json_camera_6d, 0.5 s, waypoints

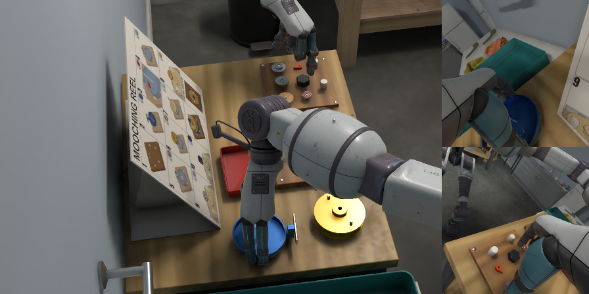R 181 -224 1806, 3 70 71, 57 58 -59, 78, tips 22 -11 152, 22 119 155, 9 55 93. L 73 174 1522, 7 64 76, 6 -77 64, 104, tips 22 4 154, 30 -119 155, 5 -121 154. Camera 1311, -6 -64 -76
{"right": {"position": [0.181, -0.224, 1.806], "rotation": [0.823, -0.418, 0.384, 0.567, 0.575, -0.589], "gripper": 0.078, "thumb": [0.022, -0.011, 0.152], "index": [0.022, 0.119, 0.155], "middle": [0.009, 0.055, 0.093]}, "left": {"position": [0.073, 0.174, 1.522], "rotation": [-0.996, 0.000, 0.089, 0.058, -0.767, 0.639], "gripper": 0.104, "thumb": [0.022, 0.004, 0.154], "index": [0.030, -0.119, 0.155], "middle": [0.005, -0.121, 0.154]}}

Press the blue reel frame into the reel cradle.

{"right": {"position": [0.181, -0.224, 1.806], "rotation": [0.825, -0.416, 0.382, 0.564, 0.577, -0.591], "gripper": 0.055, "thumb": [0.021, 0.002, 0.153], "index": [0.022, 0.098, 0.144], "middle": [0.009, 0.055, 0.093]}, "left": {"position": [0.086, 0.130, 1.508], "rotation": [-0.906, -0.280, 0.318, 0.418, -0.713, 0.563], "gripper": 0.089, "thumb": [0.023, -0.033, 0.154], "index": [0.029, -0.096, 0.156], "middle": [0.006, -0.108, 0.154]}}
